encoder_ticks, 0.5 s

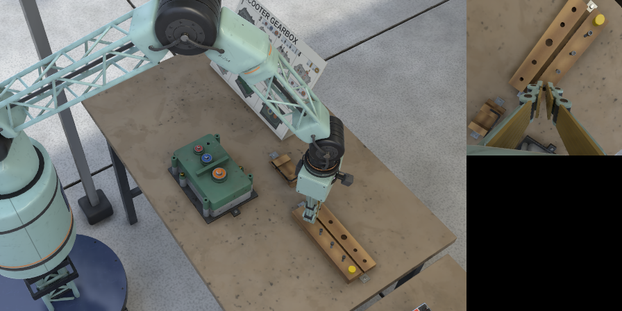R joints 37 50 95 0 36 -157, 693 -507 71, 0 0 -100, -86 -50 0, 8. Torso joints 155. Camera 6 -1146 1547, 33 50 -80, 84 -55 0
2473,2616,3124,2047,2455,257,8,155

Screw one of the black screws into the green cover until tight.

2473,2598,3121,2047,2476,257,0,155
